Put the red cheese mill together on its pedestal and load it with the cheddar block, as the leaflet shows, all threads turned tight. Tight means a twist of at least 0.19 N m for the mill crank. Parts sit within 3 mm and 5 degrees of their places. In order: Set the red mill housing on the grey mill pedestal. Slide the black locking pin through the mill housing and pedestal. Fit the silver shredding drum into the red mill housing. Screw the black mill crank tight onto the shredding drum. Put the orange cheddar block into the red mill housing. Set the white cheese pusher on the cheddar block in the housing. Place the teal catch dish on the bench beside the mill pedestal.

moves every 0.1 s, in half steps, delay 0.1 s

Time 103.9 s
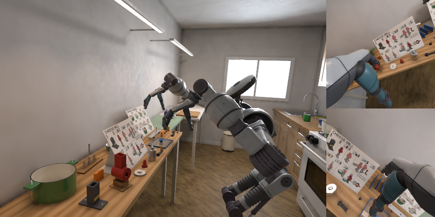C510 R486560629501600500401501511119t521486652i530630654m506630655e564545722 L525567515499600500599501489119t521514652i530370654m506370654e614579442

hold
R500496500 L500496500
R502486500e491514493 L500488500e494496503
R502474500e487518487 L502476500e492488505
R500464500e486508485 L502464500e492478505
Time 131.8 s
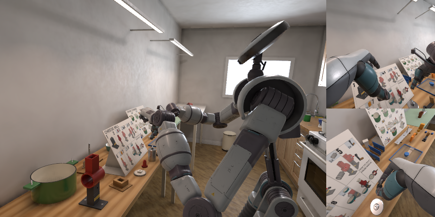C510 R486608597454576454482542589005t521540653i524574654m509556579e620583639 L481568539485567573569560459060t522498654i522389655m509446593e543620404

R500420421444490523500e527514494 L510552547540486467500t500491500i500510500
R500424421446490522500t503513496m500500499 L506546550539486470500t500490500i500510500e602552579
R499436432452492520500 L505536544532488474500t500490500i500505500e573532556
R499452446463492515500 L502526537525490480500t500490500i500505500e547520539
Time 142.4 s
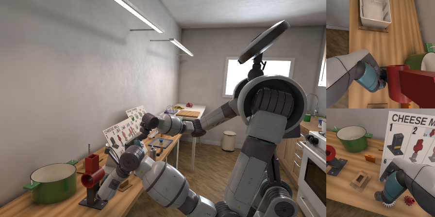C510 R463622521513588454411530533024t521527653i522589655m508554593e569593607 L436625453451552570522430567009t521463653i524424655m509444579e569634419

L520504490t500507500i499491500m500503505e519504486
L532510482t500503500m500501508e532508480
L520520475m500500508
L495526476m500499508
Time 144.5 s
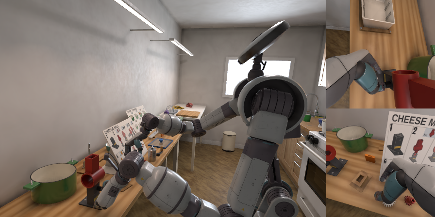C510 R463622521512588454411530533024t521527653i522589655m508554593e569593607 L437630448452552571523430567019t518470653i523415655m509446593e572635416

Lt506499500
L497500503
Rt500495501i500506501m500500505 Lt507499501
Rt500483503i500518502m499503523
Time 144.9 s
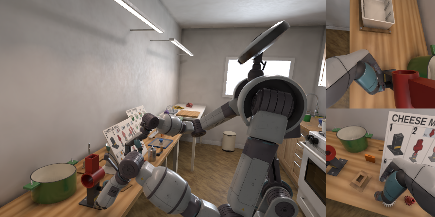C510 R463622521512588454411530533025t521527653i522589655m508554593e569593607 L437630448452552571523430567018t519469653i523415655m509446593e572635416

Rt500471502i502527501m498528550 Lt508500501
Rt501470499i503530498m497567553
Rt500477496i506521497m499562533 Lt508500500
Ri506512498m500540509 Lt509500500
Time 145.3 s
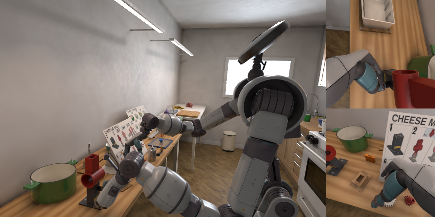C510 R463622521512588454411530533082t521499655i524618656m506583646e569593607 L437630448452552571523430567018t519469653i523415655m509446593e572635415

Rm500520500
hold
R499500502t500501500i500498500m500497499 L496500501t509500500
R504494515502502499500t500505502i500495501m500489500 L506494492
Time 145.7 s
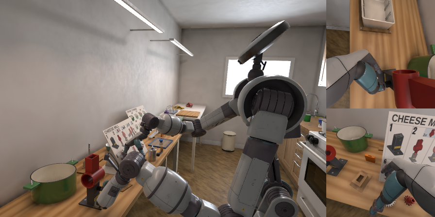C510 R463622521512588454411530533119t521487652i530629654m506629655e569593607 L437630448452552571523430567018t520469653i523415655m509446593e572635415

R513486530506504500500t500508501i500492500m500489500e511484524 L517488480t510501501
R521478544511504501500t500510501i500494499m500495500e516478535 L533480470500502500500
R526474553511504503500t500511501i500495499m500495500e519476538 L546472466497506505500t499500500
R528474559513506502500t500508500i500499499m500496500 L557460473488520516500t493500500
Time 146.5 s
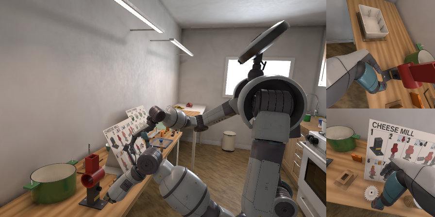C510 R471614539508594466412523543093t521501654i529615655m506614655e576585619 L453617443457554573548445569019t522470654i523415655m509446593e585634400

R526474559513506502500i500498500 L526440569474540533500
R527476559513506502500t500498500i500501500 L524442574474542533500
R527476559513504500500t500503500i500496500m500498500 L522442575477542534500
R527476559515504500500t500510501i500492500m500496500 L520442575477542534500
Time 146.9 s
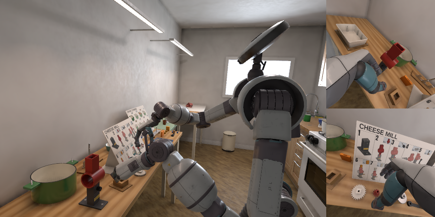C510 R478608554504597475414516548092t521500654i530614655m506613655e584579629 L460603460466561572580478556019t522470654i523415655m509446593e583630389

R526478559515506500500t500514501i500491501m500496500e526470532 L520444575476542532500
R526480559513506500500t500498499i500504500m500503500e530470533 L519444578476540532500e451470462
R526482561513506502500m500504500e534472532 L517444578477540534500
R528488561513504502500i500506499 L517444578477542534500
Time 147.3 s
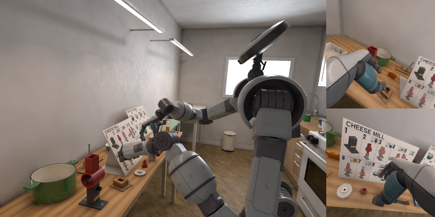C510 R483603568503599485416510553082t521508654i530610655m506611655e591573635 L465591476471567569595508531019t522470654i523415655m509446593e574624381

R528496561513504500500 L517444578474542533500
R527512557513506500500 L515444581474542533500
R523530550513506500500 L515446581476542532500
R513540532511504501500 L515446581476542532500
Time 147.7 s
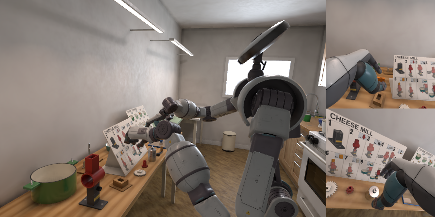C510 R488603579501600493418505557090t521503653i530613655m506613655e598570640 L469581491474573563595532502019t521470654i523415655m509446593e562618378

R506538515509504502500 L515444579476540532500
R501526502 L515444581476542532500
L515444581474542533500
R500502500 L515444581474542533500
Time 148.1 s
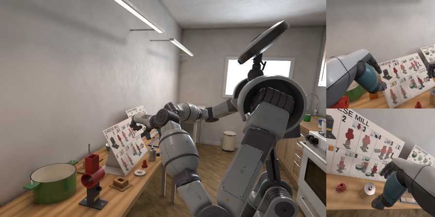C510 R490611584500600499419501559090t521503653i530613655m506613655e601572640 L473569510473579555577552463019t521470654i523415655m509446593e538604381

L515446579475540530500
L512452571479536527500
L511458559483530522500
L506476534491518513500
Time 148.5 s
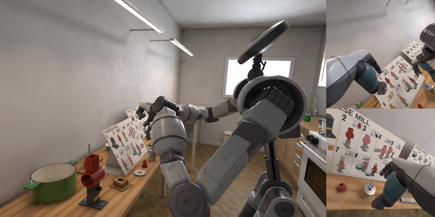C510 R490611584500600499419501559090t521503653i530613655m506613655e602572640 L477559525469582548551557436019t521470654i523415655m509446593e521592388

L501490512
hold
hold
hold
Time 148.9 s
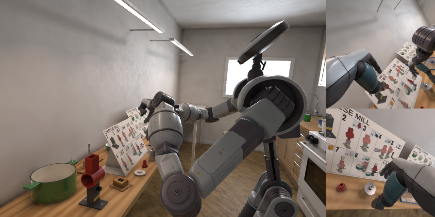C510 R490611584500600499419501559090t521503653i530613655m506613655e602572640 L477556528468582548545557432019t521470654i523415655m509446593e519591389

hold
R489514491t500505500i500496500m500497500
R480528481t500507500i500495500m500495500e477514486
R480542481502500499500i500495500m500495500e481518485 Le496492495
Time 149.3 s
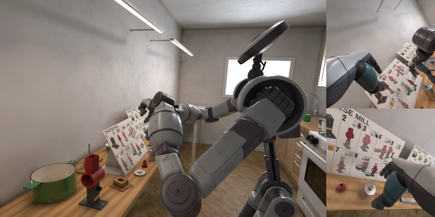C510 R489613582500600499419501559086t521505653i530611655m506612655e599574638 L477556528468582548545558432019t521470654i523415655m509446593e519591389

R484548488t500506500i500495500m500495500e492520486
R494550493t500505500i500495500m500495500e503518489
R499546498t500505500i500495500m500495500
R500538500t500505500i500495500m500495500
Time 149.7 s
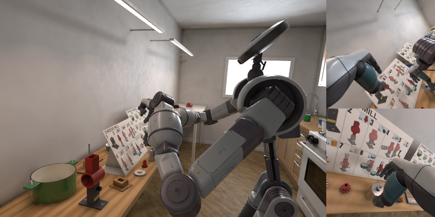C510 R486621580501600500419500559073t521512653i530605655m506606655e598577636 L477556528468582548545558432019t521470654i523415655m509446593e519590388

R500538500i500495500m500495500
R500530500t500504500i500495500m500495500
R500524500t500504500i500495500m500495500
R500512500t500504500i500495500m500495500
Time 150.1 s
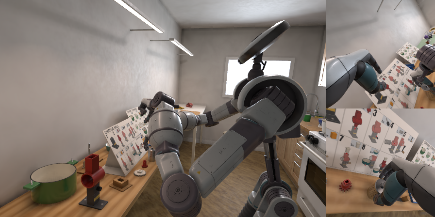C510 R486629580501600500419500559062t521517653i530599655m506599655e600580635 L477556528468582548545558432019t521470654i523415655m509446593e519590388

R500504500t500499500i500495500m500495500
Ri500495500m500495500
Ri500495500m500495500
Ri500495500m500495500 L500500500
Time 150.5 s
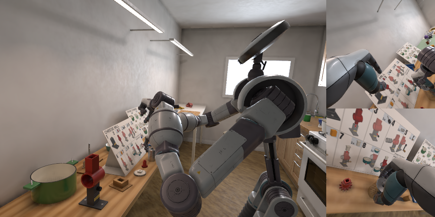C510 R486631580500600500419500559055t521518653i530593655m506593655e600581635 L477556528468582548545558432019t521470654i523415655m509446593e519590388

Ri500501500m500495500
Rm500495500
Rt500507500i500496499m500498499
R500494500t501520498i500487498m500496498
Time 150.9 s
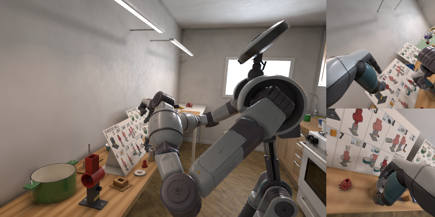C510 R486631580500600500419500559053t521516653i530591655m506588655e600581635 L477556528468582548545558432019t521470654i523415655m509446593e519590388

R500488500t502530495i500481496m500492497
R500470500t502531493i500481495m500490496
R500456500t502532493i499479495m500487496
R500450500e490480509
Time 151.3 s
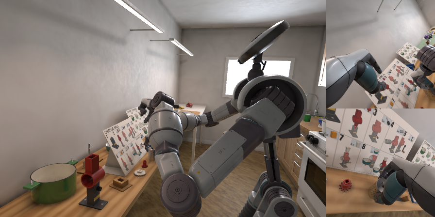C510 R486628580500600500419500559047t522520653i530588654m506588654e600580635 L477556528468582548545558432019t521470654i523415655m509446593e519590388

R502458499e492482509
R500476500e495490506
R500492500
hold
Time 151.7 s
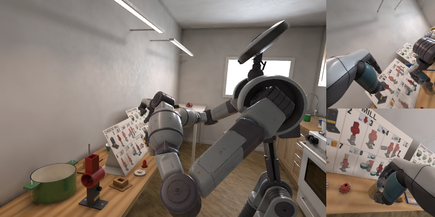C510 R486620580500600500419500559047t522520653i529587655m505588654e598577636 L477556528468582548545558432019t521470654i523415655m509446593e519590388

hold
hold
Lt500504501i500493501m499500505
Lt499518502i500480502m499497523
Lt500533501i503468501m497472550
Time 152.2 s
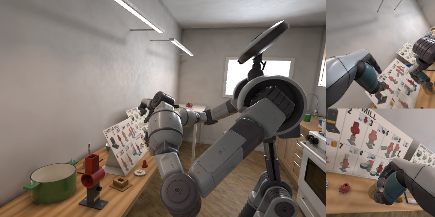C510 R487620580500600500419500559047t522520653i529587655m505588654e598577636 L477556528468582548545558432020t521470654i523413655m509446594e519590388

Lt500537498i505466498m497434553
Lt501526496i507479497m499437533
Li504489498m500459509
Lm500480500
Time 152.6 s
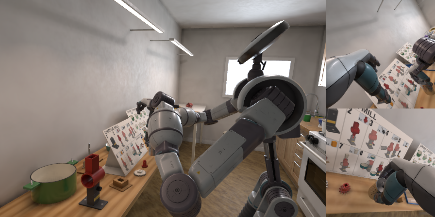C510 R486620580500600500419500559047t522520653i529587655m505588654e598577636 L477556528468582548545558432106t521509653i528375655m505390655e519590388

hold
hold
R501482502487500504500 L494506495507498488500t500498501i500502501m500502500
R499462502473502508500 L488512489513496473500t500495502i500505501m500506500
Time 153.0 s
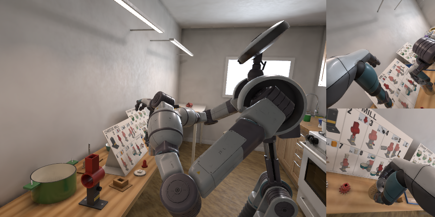C510 R486620580500600500419500559047t522520653i529587655m505588654e598577636 L477556528468582548545558432119t522514652i529372654m505370655e519590388

R498446499461502509500 L485516484520492463500t500492501i500508500m500509499
R495440491453502510500 L482520482526490455500t500490501i500509500m500510500
R492438486450502513500e541484519 L478524481529490450500t499490500i501509499m500510500
R488442479448502513500e538490516 L478526481529488450500t499496500i501503500m500505500
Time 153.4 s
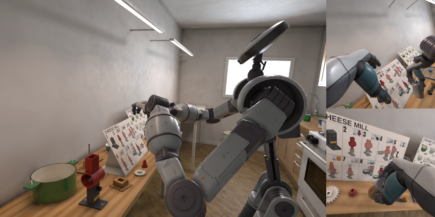C510 R485608578493595470420512559047t521520653i529587655m505588654e608573641 L474560525491579561566551444101t522503653i529383655m506381654e526597386

R486446473448502513500t501532493m502489497e534500509 L480526481527488450500t500496500i500502500m500504500
R485450469448502513500e528510502 L480528481527488450500t500498500i500502500m500501500
R482450468448502513500e524514497 L480526481528488452500t500493500i500506500m500502500
R481454464448502513500 L482530482527490450500t500499500i500501500m500501500
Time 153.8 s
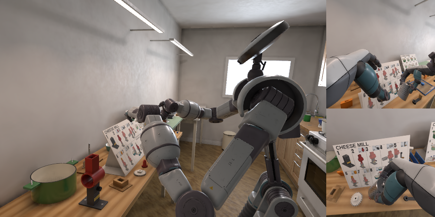C510 R482597571485579441419524553047t520520653i529587655m506588655e612574642 L471564522510566574584535457092t521499653i530386655m506386654e532603386

R481454462448502513500 L482528482527490450500
R480460460447502511500 L482532482527488450500
R479460458448504513500 L483532484527488450500i500499500
R479462458448504513500 L486530487527490450500i500499500
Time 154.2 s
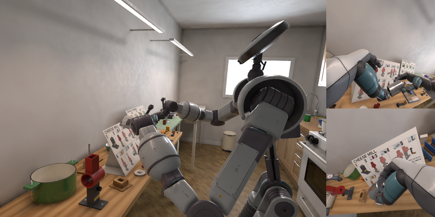C510 R478586562478550416417535543047t520520653i530587655m506588655e615579640 L468569519525543587595508469090t521497653i530388655m506387654e541610387

R481462458448502513500 L488532493527488450500
R481464456450502513500 L489532499528488452500
R482468461457502510500 L494526508524490460500
R485476471467502508500 L500514515518494468500
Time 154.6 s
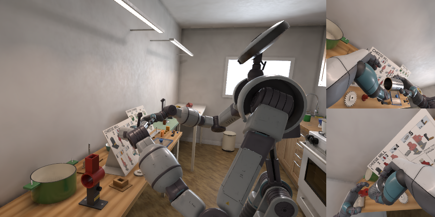C510 R473575551473510404414542529047t520520653i530587655m506588655e615594630 L465575517528510595594475475090t521497653i530387655m506387654e552620392

R491486484479502506500t504532493 L503504512510496483500
R498496492490502503500 L501504504504498493500
hold
hold
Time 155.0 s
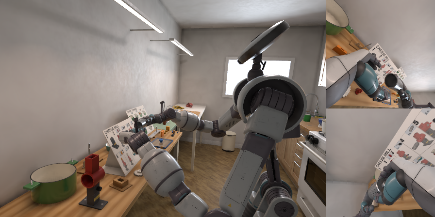C510 R471572548472497404413542524047t520520653i530587655m506588655e615597627 L465576519527500596591466475090t521497653i530387655m506387654e554622395

hold
hold
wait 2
L502498499
Rt505532493m500488496
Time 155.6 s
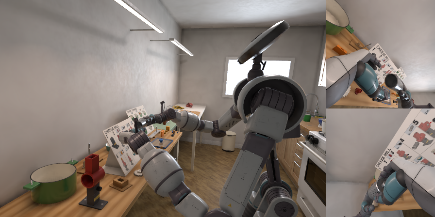C510 R471572548472497404413542524047t520520653i530587655m506588655e615598627 L465576519527501596591466475090t521497653i530387655m506387654e554622395

L502500499
hold
hold
hold
L502486501500498500500t500498500i500503500m500504500
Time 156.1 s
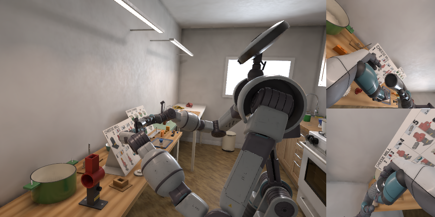C510 R471572548472497404413542524047t522520653i529587655m505588654e615598627 L465576519527501596591466475090t521497653i530387655m506387654e554622395

L503474503498496501500t500496500i500505500m500505500
R500498500 L505470511498494501500m500505500
L508476519498496501500t500496500i500505500m500505500
L507486525498498501500t500496500i500505500m500505500
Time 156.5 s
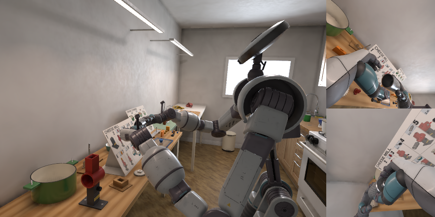C510 R471572548472497404413542524047t522520653i529587655m505588654e615598627 L466571521524502597591466478082t521494653i530392655m506392654e552622397

L506492527t500496500i500505500m500505500
L505498526t500496500i500505500m500505500
L507500523t500496500i500505500m500505500
L506500519t500496500i500505500m500505500
